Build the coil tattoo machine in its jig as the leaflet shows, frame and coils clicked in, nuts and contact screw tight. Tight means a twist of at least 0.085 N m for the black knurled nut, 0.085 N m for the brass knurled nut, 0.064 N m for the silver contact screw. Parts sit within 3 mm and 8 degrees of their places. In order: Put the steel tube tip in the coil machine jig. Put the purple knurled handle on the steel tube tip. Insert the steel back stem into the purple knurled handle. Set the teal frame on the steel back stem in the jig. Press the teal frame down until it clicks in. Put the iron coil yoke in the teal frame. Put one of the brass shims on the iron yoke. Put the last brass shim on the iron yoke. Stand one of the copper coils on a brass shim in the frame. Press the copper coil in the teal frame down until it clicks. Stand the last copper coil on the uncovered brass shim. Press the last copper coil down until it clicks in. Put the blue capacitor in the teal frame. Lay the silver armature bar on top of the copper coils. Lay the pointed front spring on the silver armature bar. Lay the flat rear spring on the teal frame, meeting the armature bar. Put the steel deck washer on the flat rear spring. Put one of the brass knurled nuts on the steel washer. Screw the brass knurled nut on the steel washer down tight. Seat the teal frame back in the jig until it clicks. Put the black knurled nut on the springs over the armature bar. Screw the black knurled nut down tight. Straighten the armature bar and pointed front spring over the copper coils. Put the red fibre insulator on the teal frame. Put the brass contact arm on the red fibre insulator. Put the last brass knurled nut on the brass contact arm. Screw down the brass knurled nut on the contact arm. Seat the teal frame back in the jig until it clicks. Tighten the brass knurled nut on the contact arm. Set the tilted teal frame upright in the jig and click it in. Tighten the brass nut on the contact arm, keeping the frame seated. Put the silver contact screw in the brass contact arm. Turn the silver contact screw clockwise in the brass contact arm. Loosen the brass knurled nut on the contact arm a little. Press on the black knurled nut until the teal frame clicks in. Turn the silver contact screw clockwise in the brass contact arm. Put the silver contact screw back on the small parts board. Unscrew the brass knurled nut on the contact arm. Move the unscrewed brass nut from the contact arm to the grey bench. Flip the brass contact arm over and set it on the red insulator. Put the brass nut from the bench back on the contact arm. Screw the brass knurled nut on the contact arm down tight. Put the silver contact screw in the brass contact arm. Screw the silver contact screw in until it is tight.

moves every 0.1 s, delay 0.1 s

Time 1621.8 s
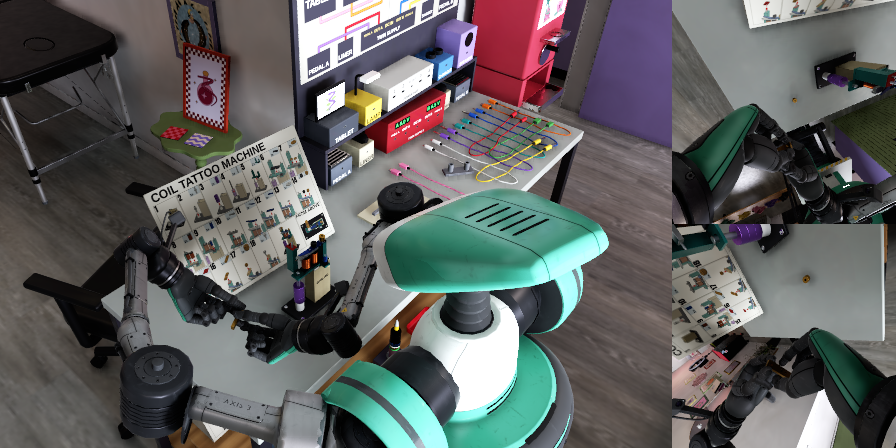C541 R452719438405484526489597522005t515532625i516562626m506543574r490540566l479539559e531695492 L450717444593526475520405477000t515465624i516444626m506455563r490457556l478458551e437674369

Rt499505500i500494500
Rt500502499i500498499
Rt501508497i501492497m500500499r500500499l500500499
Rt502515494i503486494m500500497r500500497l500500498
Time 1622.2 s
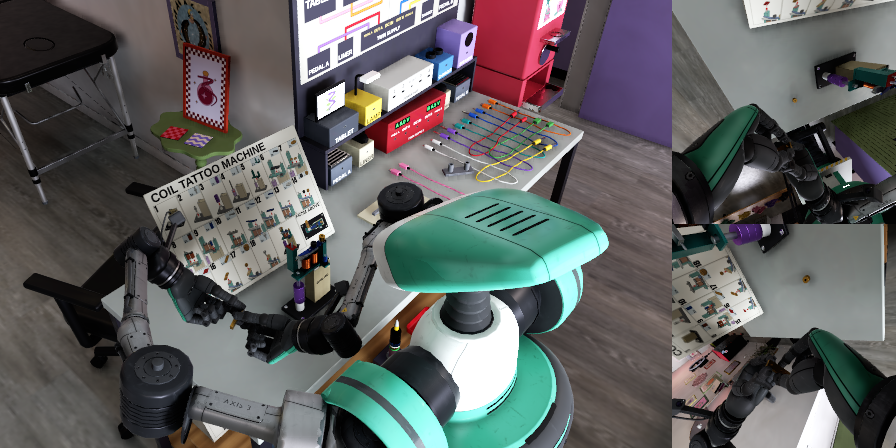C541 R452719438405484526489597522001t515534625i516558626m506543574r490540566l479539559e532695492 L450717444593526475520405477000t515465624i516444626m506455563r490457556l478458551e437674369

Rt502518493i503483493l501500497
Rm500500497r500500497
Rm500500497r500500497l501501497
Rm500500497
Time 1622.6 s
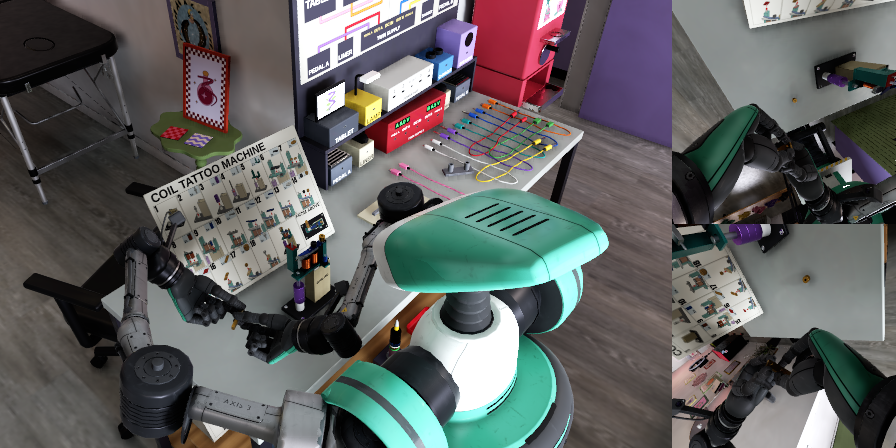C541 R452719438405484526489597522000t515536624i516557625m506544571r491540563l479539557e532695492 L450717444593526475520405477000t515465624i516444626m506455563r490457556l478458551e437674369

Rm500500497r500500497l500500498
Rm500500497r499500497l500500498
hold
Rm500500497r500501498l500501498
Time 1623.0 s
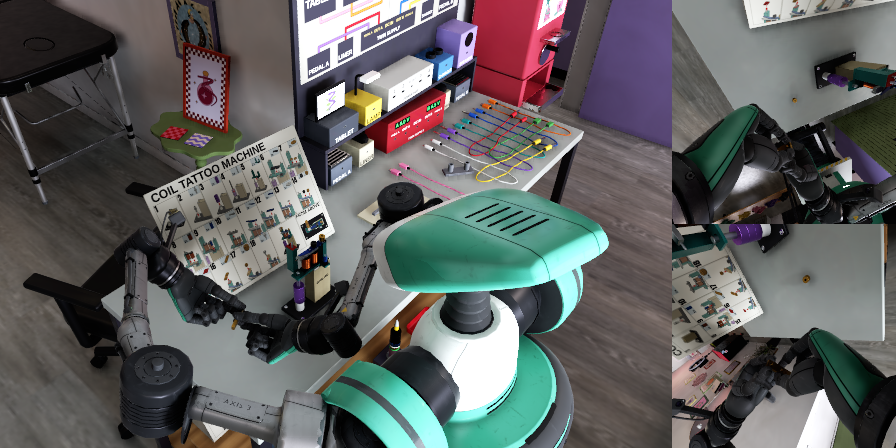C541 R452719438405484526489597522000t515536624i516557625m506544568r491540559l479539554e531695492 L450717444593526475520405477000t515465624i516444626m506455563r490457556l478458551e437674369

hold
Rm500500497 Lt503485494i502515494
Rm500501498r499501499l500501499 Lt501495498i501505498
Lt500501500i500499500
Lt500501500i500499500
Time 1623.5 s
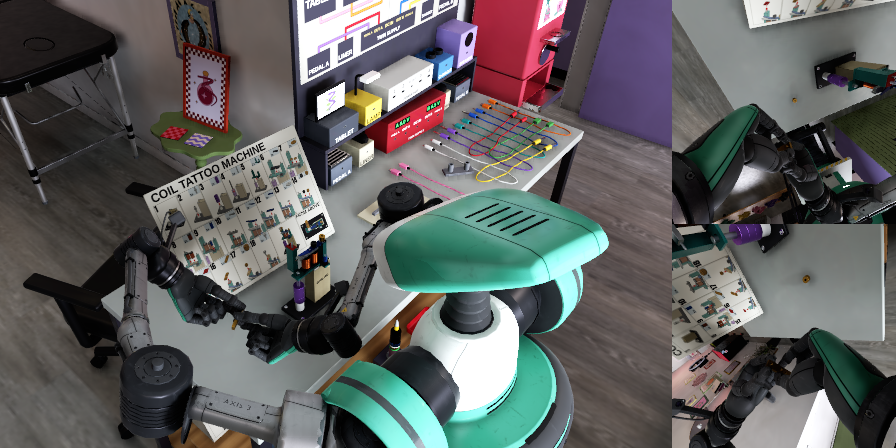C541 R452719438405484526489597522000t515536624i516557625m506545563r490541557l479541552e531695492 L450717444593526475520405477002t515465624i516443626m506455563r490457556l478458551e437674369

Rm500500499r500502499l500501499 Lt500502500i500499500
Lt500502500i500498500
Lt500505500i499494500m500500502r500501501l500501501
Lt500505500i499493499r500501502l500500503
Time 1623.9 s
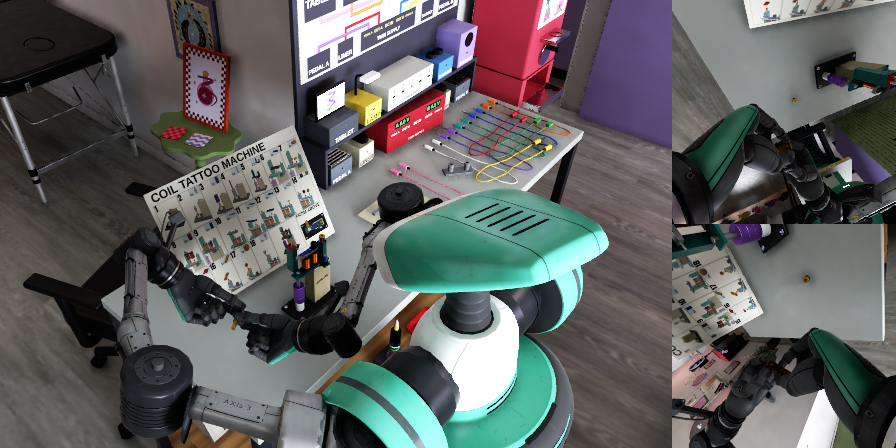C541 R452719438405484526489597522000t515536624i516557625m506545563r490543556l478542551e531695492 L450717444593526475520405477005t515468624i516441626m506455563r490457556l478458551e437674369

Lt500503500m500501507r500502506l500501504
Li500498500m500503506r500501504l501503504
Lm500501507l501502505
L497499501m500500505r500500502
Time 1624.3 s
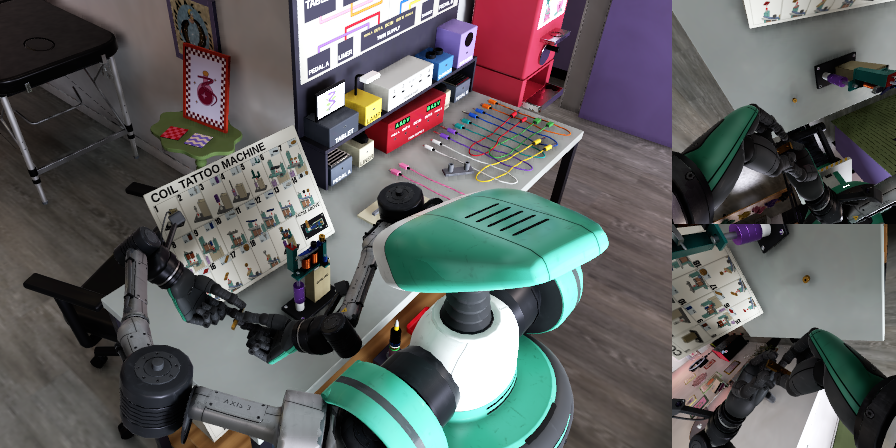C541 R452719438405484526489597522000t515536624i516557625m506545563r490543556l478542551e531695492 L450717444593526475520405477011t515472624i515434625m506457569r490459561l478461556e437674369

L493497502
L488496503r500500502l501500502
L485495504r500500502
L482495505m500500501r500500502
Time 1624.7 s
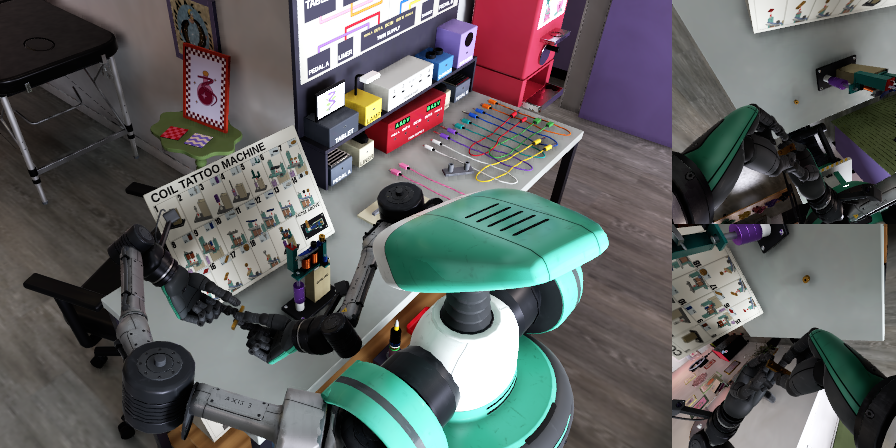C541 R452719438405484526489597522000t515536624i516557625m506545563r490543556l478542551e531695492 L447716445593526475520405477011t515472624i515434626m506457573r490459563l479461559e437674371

L479494505r500500502
L479494505r500500502
L481494505
L488496503
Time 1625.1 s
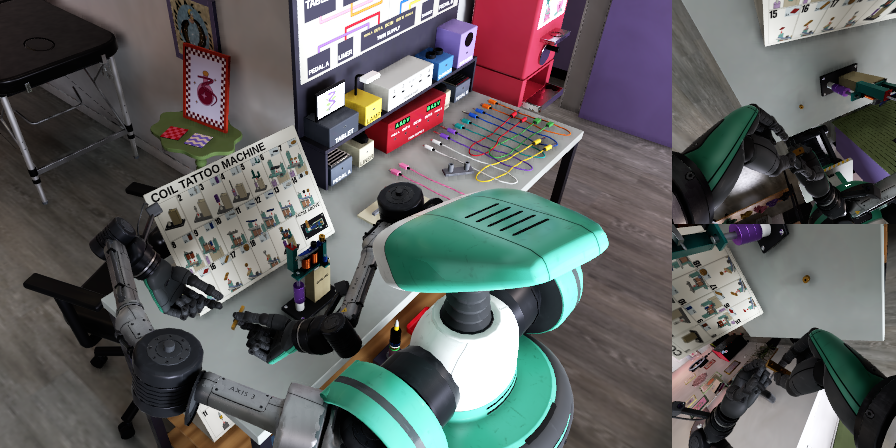C541 R452719438405484526489597522000t515536624i516557625m506545563r490543556l478542551e531695492 L439714447593526475520405477011t515472624i515435626m507457574r490459565l479461560e439675378

hold
hold
hold
R502495502498503497500
R505491505495506495500
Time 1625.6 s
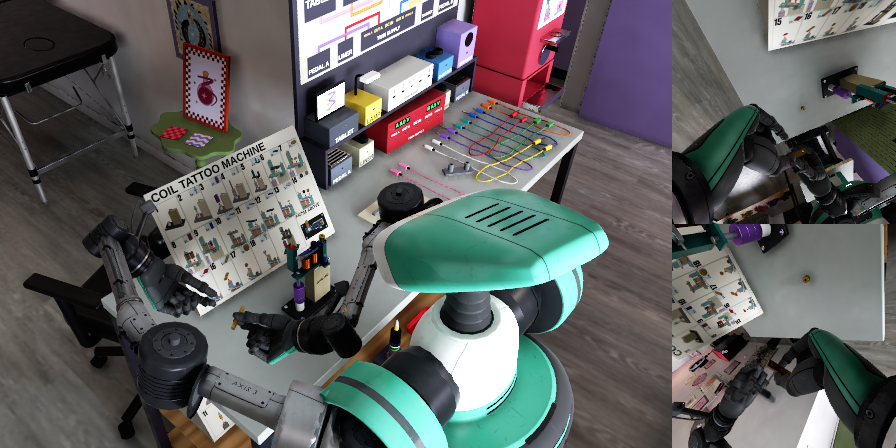C541 R452719438405484526490597522000t515536624i516557625m506545563r490543556l478542551e531695492 L436713447593526475520405477011t515472624i515435626m507457574r490459566l479461560e440675381

R507487507493508492500
R509485508492509491500
R509484508491510491500
R509484508490511491500e497492498
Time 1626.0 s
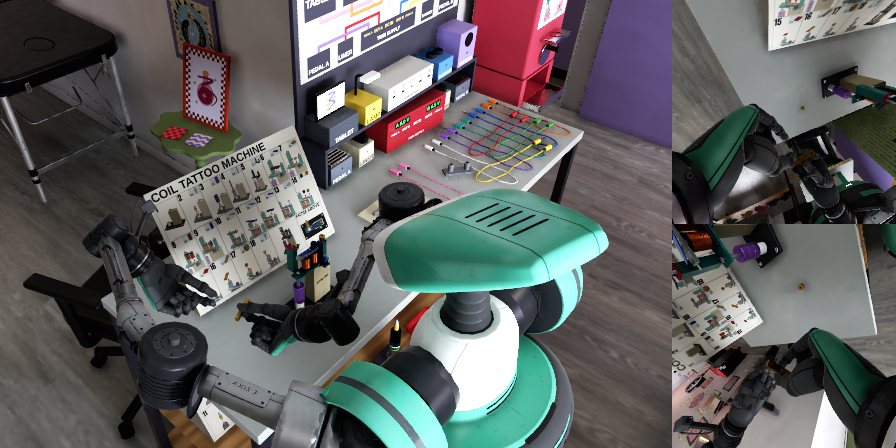C541 R455715441407495536501599514000t515536624i516557625m506545563r490543556l478542551e531694492 L436713447593526475520405477011t515472624i515435626m507457574r490459566l479461560e440675381

R508485509490511492500e498484500
R507485509491512493500e497479499
R507486509491512493500e498479499
R507486508490512493500e499479499
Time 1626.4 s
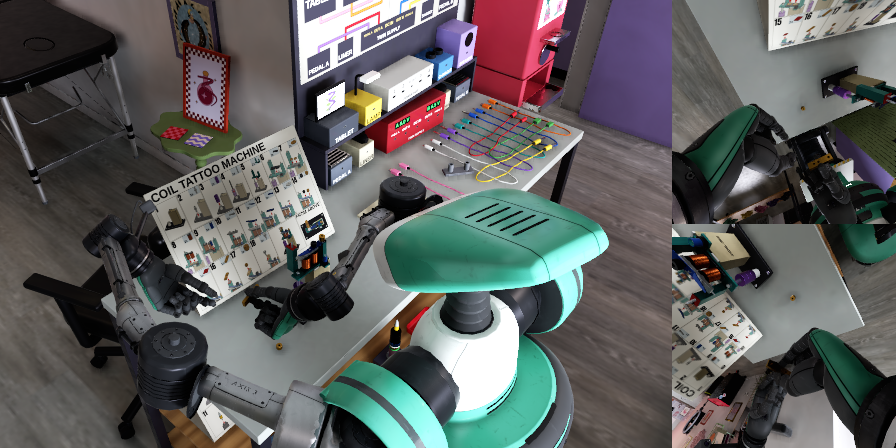C541 R458710445414512550513599500000t515536624i516557625m506545563r490543556l478542551e530689492 L436713447593526475520405477011t515472624i515435626m507457574r490459566l479461560e440675381

R507487509490512493500e501479500
R506488509490513494500e502481501
R506489509490513495500e503481501
R505490509490513496500e504481501
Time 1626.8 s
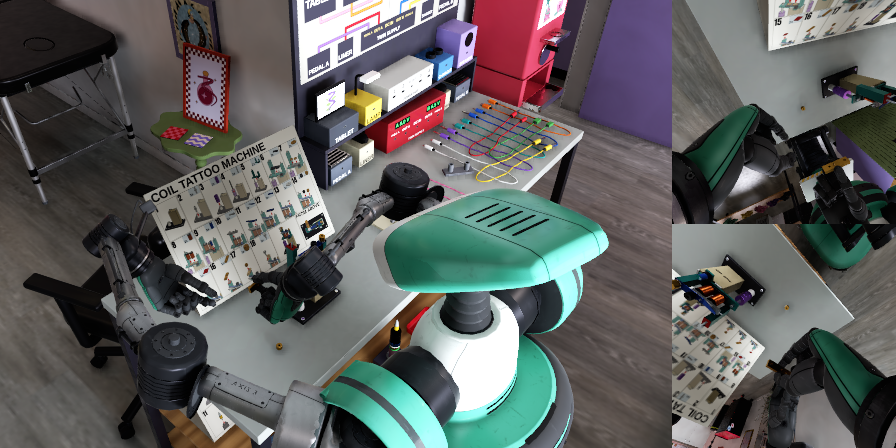C541 R462705449425527561521596483000t515536624i516557625m506545563r490543556l478542551e530681491 L436713447593526475520405477011t515472624i515435626m507457574r490459566l479461560e440675381

R505490509490512496500e506480502
R505490509490512496500e506483502
R505492510490513496500e507485503
R504493510489513497500e508484503
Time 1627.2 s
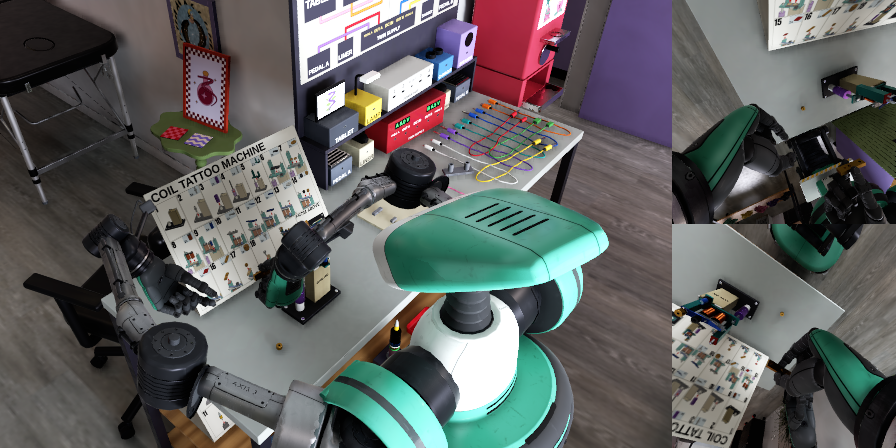C541 R464702453440542569522591464000t515536624i516557625m506545563r490543556l478542551e533672492 L436713447593526475520405477011t515472624i515435626m507457574r490459566l479461560e440675381

R503494511489513497500e508484504
R503494511490513497500e509485503 Le500501499
R503494511490513497500e509487503
R503494510490513498500e507492503
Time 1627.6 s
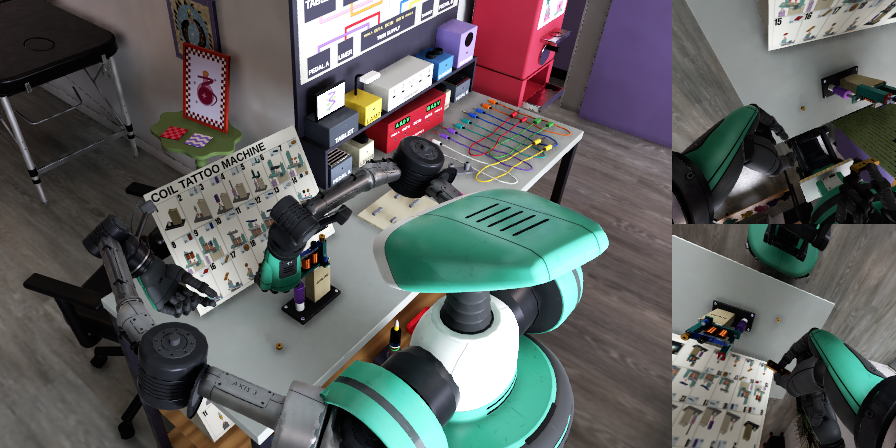C541 R466700457454553571519584450000t515536624i516557625m506545563r490543556l478542551e536667493 L437714447593526475520405477011t515472624i515435626m507457574r490459566l479461560e440675381

R503496510489513499500e506500505 L500500500
R503496511489513499500
R503497511489513499500
R503497512489513499500
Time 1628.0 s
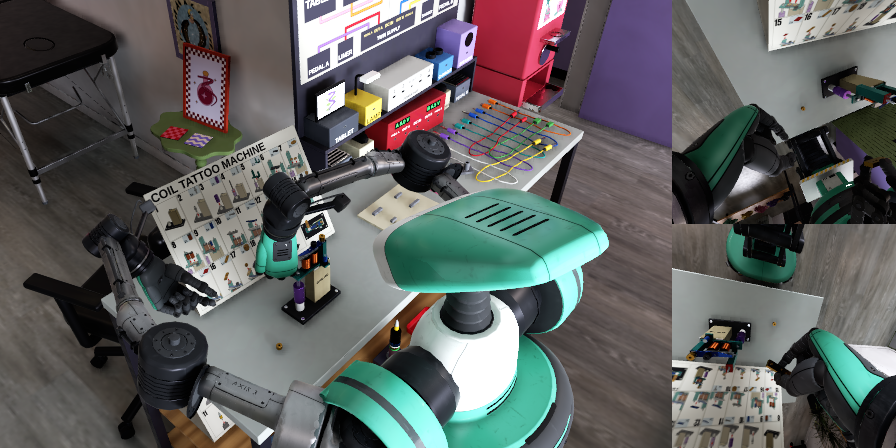C541 R468699462470566569509574433000t515536624i516557625m506545563r490543556l478542551e539667496 L436713447593526475520405477011t515472624i515435626m507457574r490459566l479461560e440675381

R503498511489512499500
R503498511489512500500
R503499511489512500500t502516495i503482493
R503499512489513500500
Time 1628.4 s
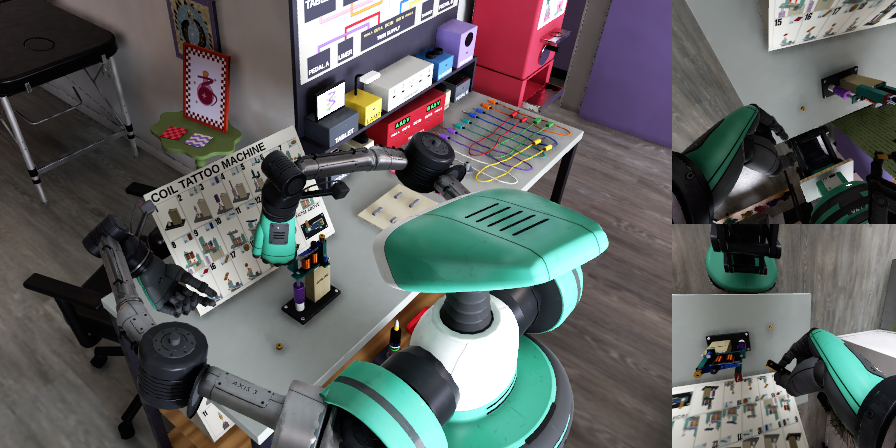C541 R469698466481575563498564423000t515536624i516557625m506545563r490543556l478542551e542669498 L436714447593526475520405477011t515472624i515435626m507457574r490459566l479461560e440675381

R502500512489513500500
R502500512489512501500
R502501512489512501500
R503500512488512501500
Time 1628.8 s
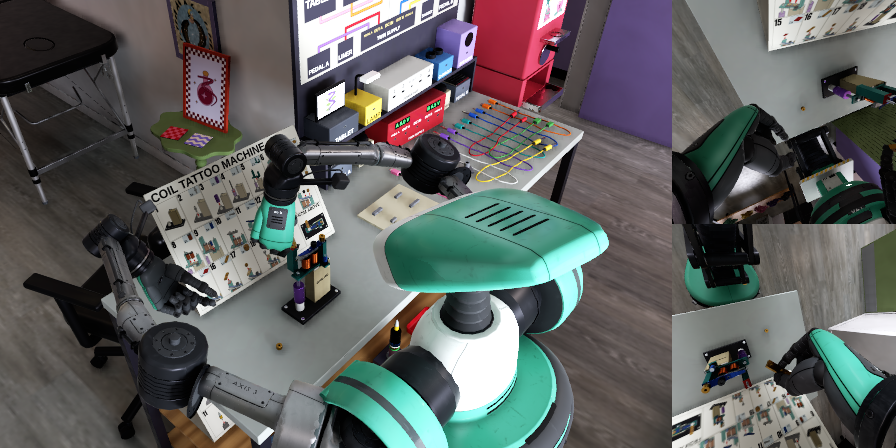C541 R471699470491584554484552416000t515535624i516557625m506545562r490543556l478542551e545672501 L436713447593526475520405477011t515472624i515435626m507457574r490459566l479461560e440675381

R503502512488512501500
R502502513488512501500
R502502513488511501500e514507508
R502502513488511501500
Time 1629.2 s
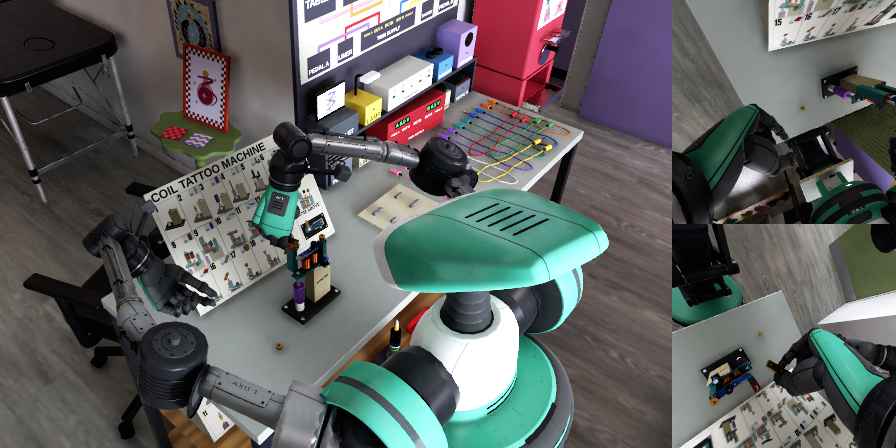C541 R472700475498592540468537413000t515535624i516557625m506545562r490543556l478542551e550676505 L436713447593526475520405477011t515472624i515435626m507457574r490459566l479461560e440675381

R502503513488512502500
R502503512488512502500
R503503512488511502500
R503504513488511502500e513516506
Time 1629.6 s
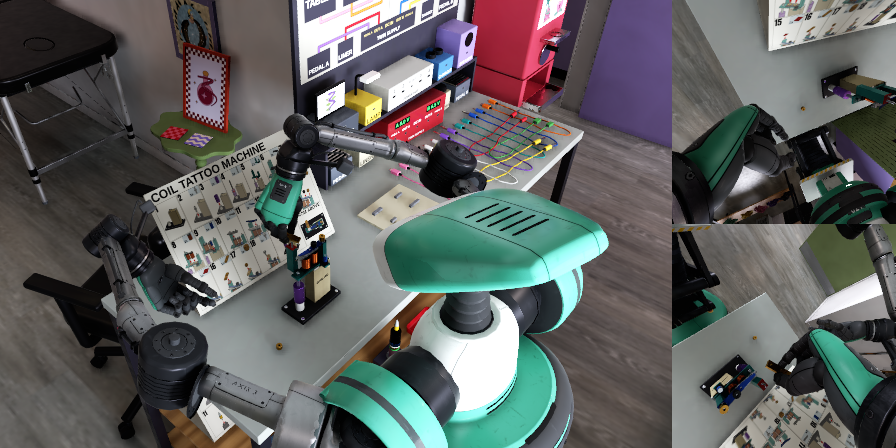C541 R473701479501597524453521414000t515535624i516557625m506545562r490543556l478542551e556679508 L436713447593526475520405477011t515472624i515435626m507457574r490459566l479461560e440675381

R503504513487511502500
R503504513487510502500
R502504512488510503500
R502504510489510503500
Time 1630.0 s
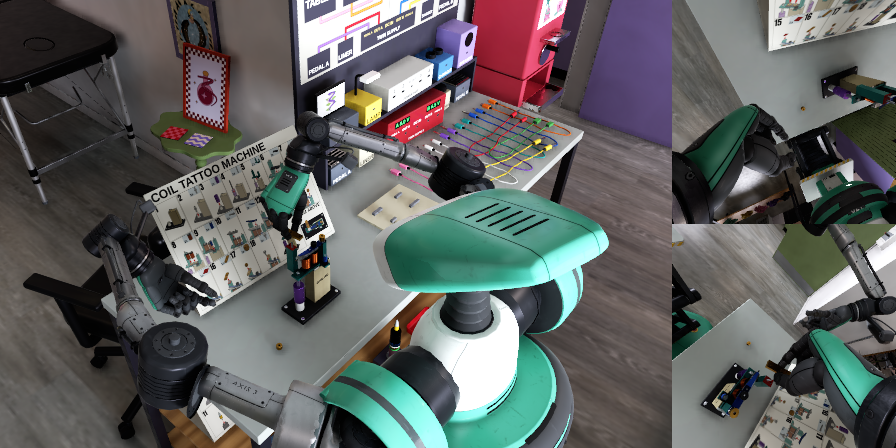C541 R474703484500600504439503421000t515535624i516557625m506545562r490543556l478542551e563687511 L436713447593526475520405477011t515472624i515435626m507457574r490459566l479461560e440675381

R502510507492507502500
R501514505
R500511502499501500500
hold
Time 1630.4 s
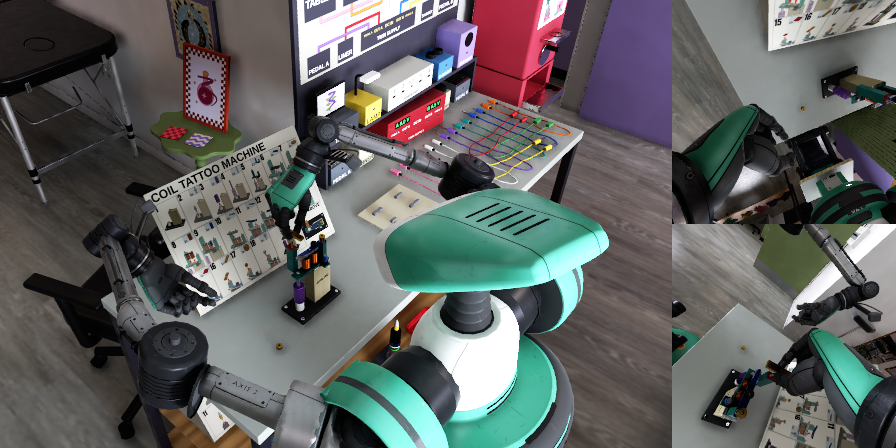C541 R474707487497600495433495426000t515535624i516557625m506545562r490543556l478542551e567690511 L436713447593526475520405477011t515472624i515435626m507457574r490459566l479461560e440675381

hold
hold
R500501500
R500503499501501500500
R500504499501502500500
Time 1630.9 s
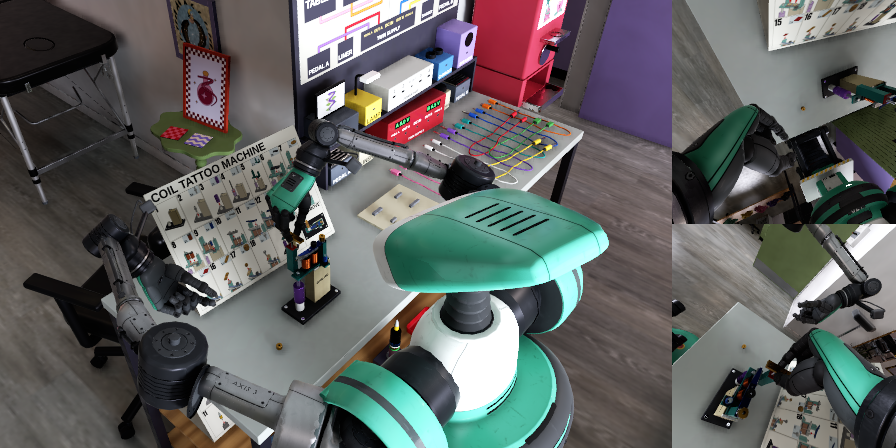C541 R474708487498600495433495426000t515535624i516557625m506545562r490543556l478542551e567691511 L436713447593526475520405477011t515472624i515435626m507457574r490459566l479461560e440675381

R500504499
R500503500
R500503500
hold
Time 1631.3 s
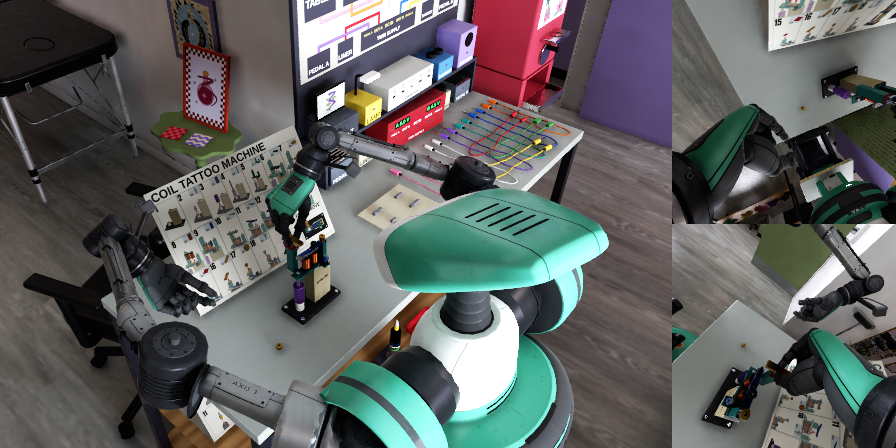C541 R474710487497600496431495427000t515535624i516557625m506545562r490543556l478542551e568691511 L436713447593526475520405477011t515472624i515435626m507457574r490459566l479461560e440675381

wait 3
R501500500
hold
hold
R500500499
hold
hold
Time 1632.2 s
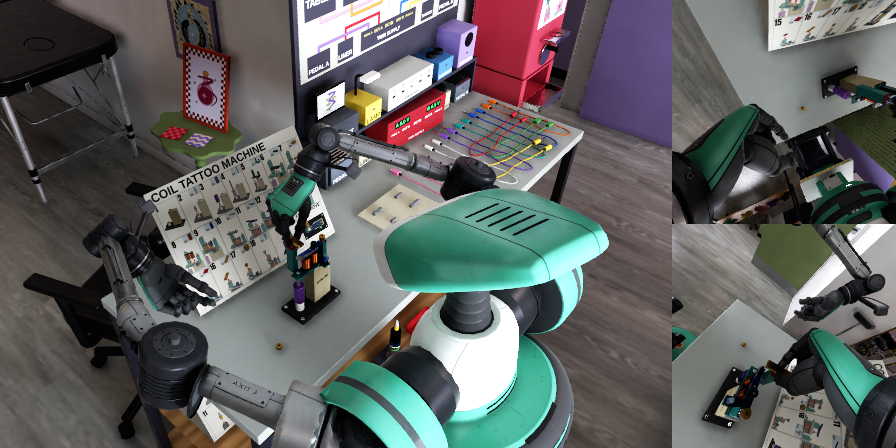C541 R474711487497600496431495427000t515535624i516557625m506545562r490543556l478542551e568692511 L436713447593526475520405477011t515472624i515435626m507457574r490459566l479461560e440675381

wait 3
R500500500
hold
R500501500
hold
R501501500
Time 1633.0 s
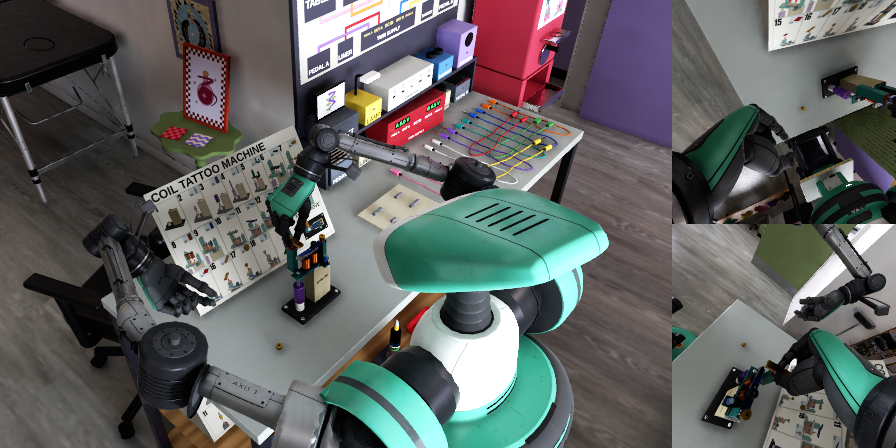C541 R474711487497600496431495427000t515535624i516557625m506545562r490543556l478542551e568692511 L436713447593526475520405477011t515472624i515435626m507457574r490459566l479461560e440675381

hold
R500501500
hold
hold
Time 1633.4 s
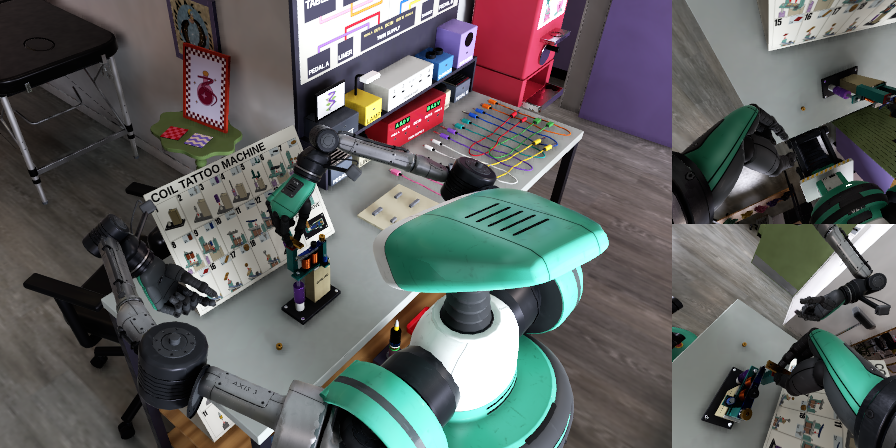C541 R474711487497600496431495427000t515535624i516557625m506545562r490543556l478542551e568692511 L436713447593526475520405477011t515472624i515435626m507457574r490459566l479461560e440675381

hold
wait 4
R501500500499500499500
hold
R500500500
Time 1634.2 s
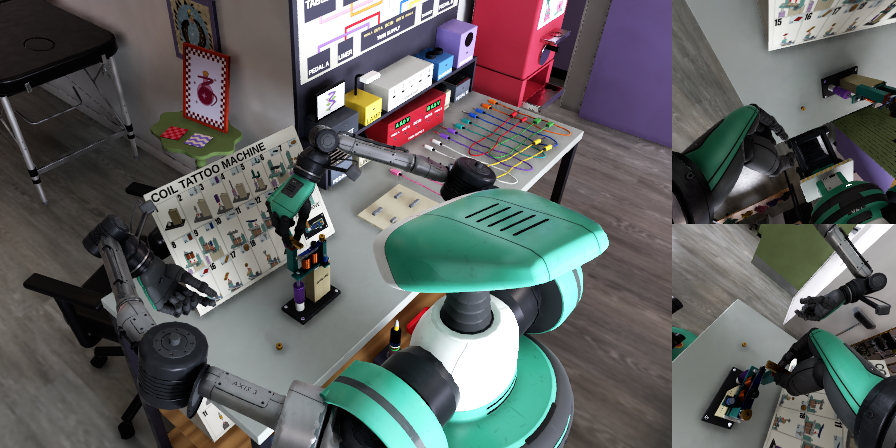C541 R474711487498600495431495427000t515535624i516557625m506545562r490543556l478542551e568692511 L436713447593526475520405477011t515472624i515435626m507457574r490459566l479461560e440675381

hold
hold
hold
hold
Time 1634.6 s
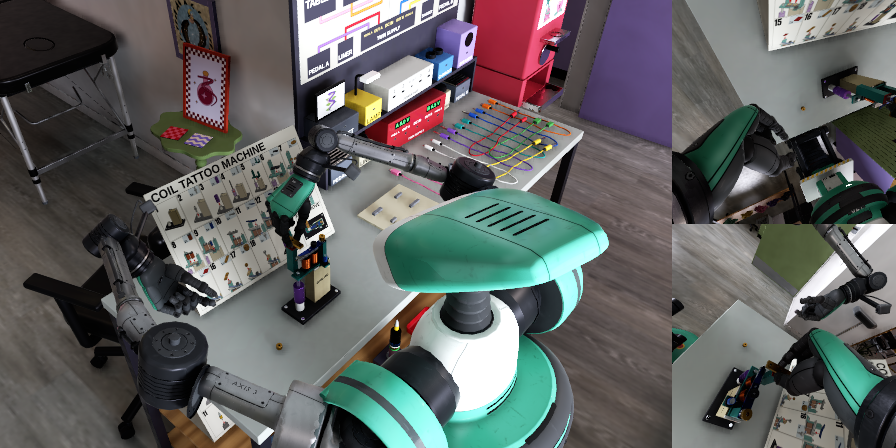C541 R474711487498600495431495427000t515535624i516557625m506545562r490543556l478542551e568692511 L436713447593526475520405477011t515472624i515435626m507457574r490459566l479461560e440675381

R500500500499500500500t503517494i503484493
hold
hold
R500500500500500499500
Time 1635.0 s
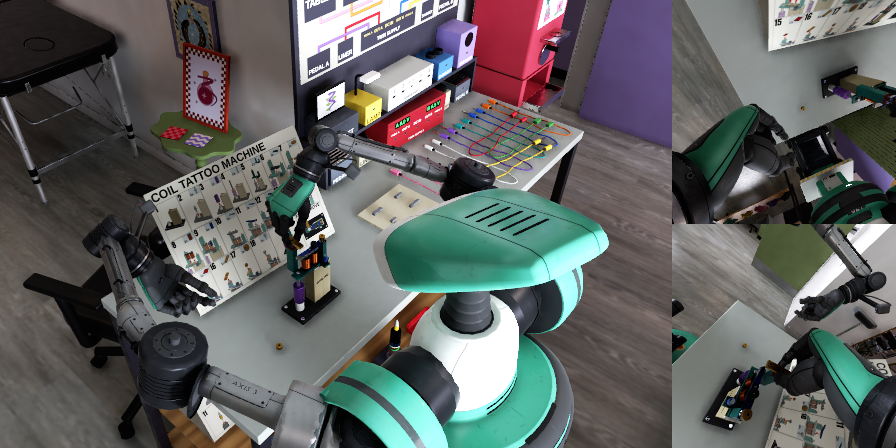C541 R474711487498600494431494428000t515535624i516557625m506545562r490543556l478542551e568692511 L436713447593526475520405477011t515472624i515435626m507457574r490459566l479461560e440675381

hold
hold
hold
R501499500499500500500
hold
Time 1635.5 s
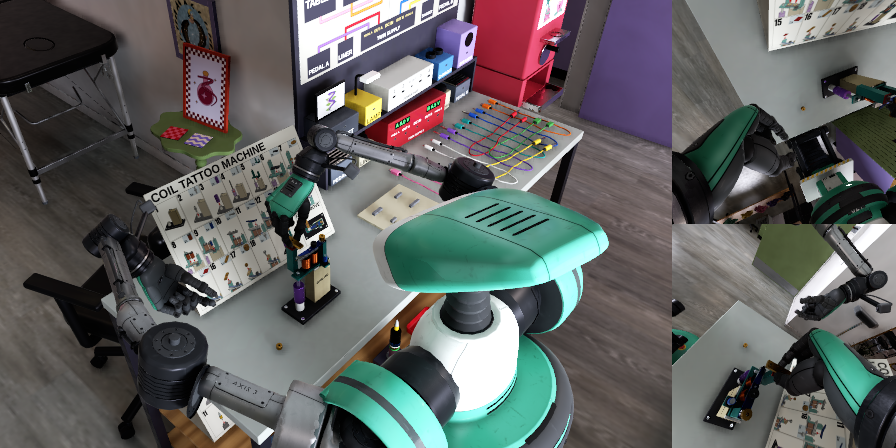C541 R474711487499600494431495428000t515535624i516557625m506545562r490543556l478542551e567692511 L436713447593526475520405477011t515472624i515435626m507457574r490459566l479461560e440675381

hold
R500500500
R500500500500500499500
hold
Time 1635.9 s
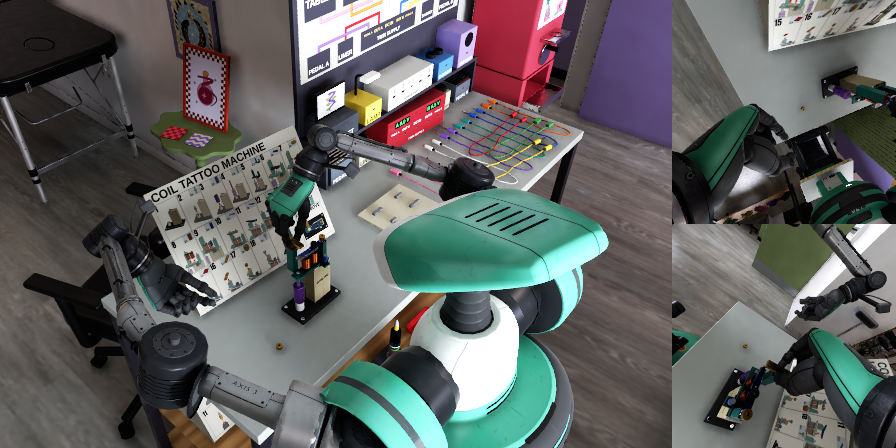C541 R474711487499600493431495428000t515535624i516557625m506545562r490543556l478542551e567692511 L436713447593526475520405477011t515472624i515435626m507457574r490459566l479461560e440675381

hold
R500500500499500500500
hold
hold
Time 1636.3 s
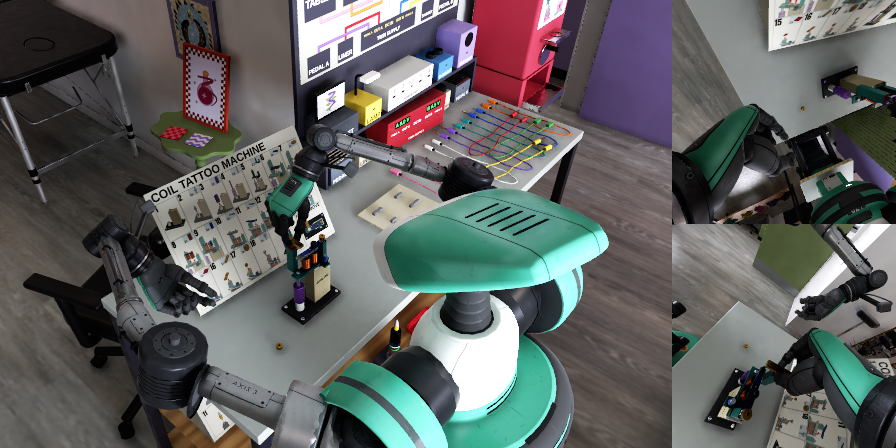C541 R474711487500600493431495428000t515535624i516557625m506545562r490543556l478542551e567692511 L436713447593526475520405477011t515472624i515435626m507457574r490459566l479461560e440675381

hold
hold
hold
hold
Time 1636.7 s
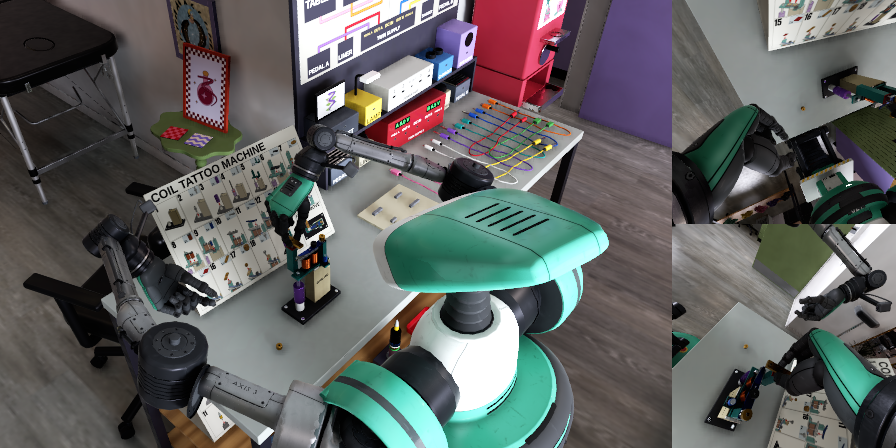C541 R474711487500600492431494428000t515535624i516557625m506545562r490543556l478542551e567692511 L436713447593526475520405477011t515472624i515435626m507457574r490459566l479461560e440675381

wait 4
R499499499
hold
hold
hold
